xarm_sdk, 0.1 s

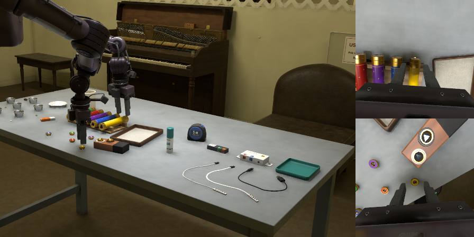R 315 96 41, 0 0 -100, 14 -99 0, 42. L 510 333 66, 9 7 -99, 60 -80 0, 40. Camera 204 -1439 578, 28 91 -29, 96 -29 3
right.set_servo_cartesian([314.8, 95.7, 40.7, 179.9, 0.2, 7.9])
right.set_gripper_position(323)
left.set_servo_cartesian([510.2, 332.9, 66.4, -179.9, -6.8, 37.1])
left.set_gripper_position(312)

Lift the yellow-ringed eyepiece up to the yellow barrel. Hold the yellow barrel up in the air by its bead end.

right.set_servo_cartesian([314.5, 95.9, 23.3, 180.4, -0.1, 7.9])
left.set_servo_cartesian([513.2, 334.2, 43.0, -180.1, -6.9, 37.0])
